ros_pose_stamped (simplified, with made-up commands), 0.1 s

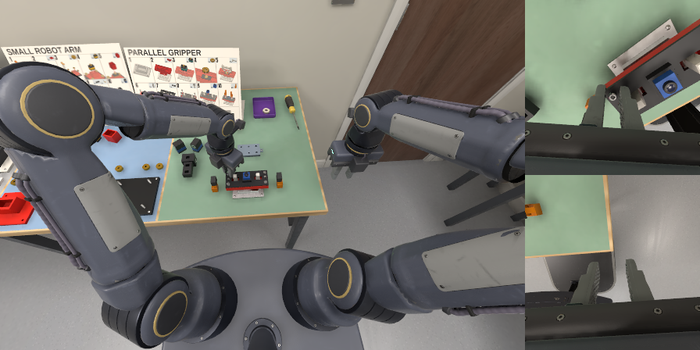R 337 -248 172, 0 0 -100, 0 -100 0, 32. L 430 79 79, 0 0 -100, -67 -75 0, 16. Base. Head -4 58. Camera 41 -5 670, 53 -4 -85, -7 -100 0
right_pose: {position: {x: 0.3371, y: -0.2483, z: 0.1722}, orientation: {x: 1.000, y: 0.001, z: 0.001, w: 0.002}}
right_gripper: {position: 0.0317}
left_pose: {position: {x: 0.4296, y: 0.0795, z: 0.0793}, orientation: {x: -0.934, y: 0.357, z: 0.000, w: 0.000}}
left_gripper: {position: 0.0161}
base: {forward: 0.0000, left: 0.0000, turn_left: 0.000}
head: {pan: -0.071, tilt: 1.014}

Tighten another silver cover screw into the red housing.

right_pose: {position: {x: 0.3370, y: -0.2483, z: 0.1722}, orientation: {x: 1.000, y: 0.001, z: 0.002, w: 0.002}}
left_pose: {position: {x: 0.4306, y: 0.0811, z: 0.0797}, orientation: {x: -0.993, y: 0.116, z: 0.000, w: 0.000}}
base: {forward: 0.0000, left: -0.0001, turn_left: 0.000}
